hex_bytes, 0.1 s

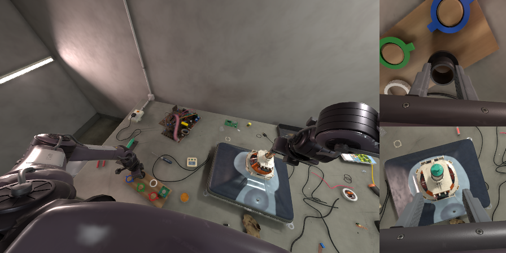R 356 441 230, 29 89 35, 85 -8 -51, 58. L -336 868 303, 0 100 0, -35 1 94, 34. Base. Head 15 50. Camera 914, 0 77 64, 100 0 0

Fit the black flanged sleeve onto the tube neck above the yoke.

8008008008008008007877FD7F1782800800800BDA800800800800800
